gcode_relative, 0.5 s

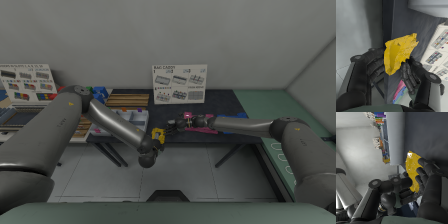R 532 30 839, 0 98 -21, 0 -21 -98, 20, tips 0 27 111, 23 65 147, 0 65 147, -23 65 147. L 463 56 767, 70 -14 -70, 71 -1 71, 50, tips 0 47 145, 23 -22 147, 0 -20 147, -23 -19 147. Base. Head 0 49. Camera 133 -1 1432, 66 0 -75, 0 -100 0

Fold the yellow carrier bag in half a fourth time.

T1 G91 G1 X0.0 Y1.1 Z-6.3 A0.0 B0.0 C0.0 S20.4
T2 G91 G1 X-5.8 Y-0.3 Z2.2 A0.0 B0.0 C0.0 S36.9
T2 M100 (thumb) 0.0 -6.2 -0.6
T2 M100 (index) 0.0 -1.4 -0.4
T2 M100 (middle) 0.0 0.4 -1.0
T2 M100 (ring) 0.0 3.7 -1.4
